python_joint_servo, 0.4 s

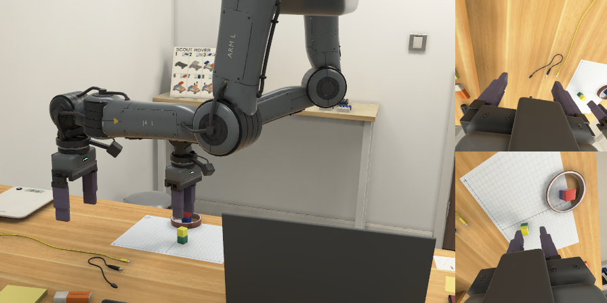R joints -13 1 -21 88 15 -75 21, 311 -134 80, 0 0 -100, -25 -97 0, 36. L joints 2 0 -13 90 3 -92 9, 434 162 181, 0 0 -100, 0 -100 0, 94. Torso joints 655. Base. Camera -206 1144 629, 29 -92 -27, -95 -31 2
right.servo_j([-0.235, 0.019, -0.364, 1.541, 0.262, -1.306, 0.359])
right.gripper.move(0.036)
left.servo_j([0.029, -0.004, -0.224, 1.573, 0.061, -1.603, 0.163])
left.gripper.move(0.094)
torso.move(0.655)
base.move(0.000, 0.000, 0.000)

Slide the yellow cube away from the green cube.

right.servo_j([-0.219, 0.000, -0.407, 1.475, 0.280, -1.262, 0.380])
